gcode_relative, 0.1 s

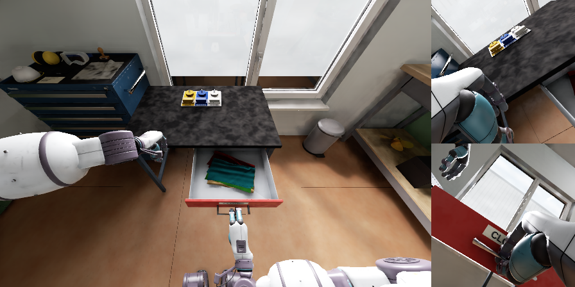R 351 -81 713, 82 -1 -58, 58 1 82, 0, tips 21 51 152, 30 63 154, 6 61 153. L 561 244 880, 4 0 -100, -100 1 -4, 33, tips 21 -31 153, 30 -85 154, 6 -85 154. Base. Head 0 52. Camera 199 0 1418, 62 0 -79, 0 -100 0

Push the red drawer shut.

T1 G91 G1 X3.9 Y0.1 Z0.0 A0.0 B0.0 C0.0 S0.2
T2 G91 G1 X0.0 Y0.0 Z0.0 A0.0 B0.0 C0.0 S33.6
